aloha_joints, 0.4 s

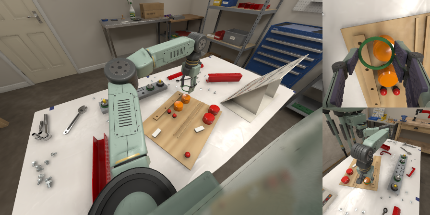R joints 7 108 89 78 72 95 -9, 619 -434 101, -1 0 -100, -98 -22 1, 58. Torso joints 577. Base. Head -29 48. Camera 225 -38 505, 59 -32 -74, -48 -88 0
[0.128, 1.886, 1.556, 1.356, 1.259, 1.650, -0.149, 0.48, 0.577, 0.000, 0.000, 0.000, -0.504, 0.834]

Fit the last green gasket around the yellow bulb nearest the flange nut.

[0.094, 1.857, 1.578, 1.148, 1.308, 1.684, 0.178, 0.46, 0.577, 0.000, 0.000, 0.000, -0.502, 0.833]
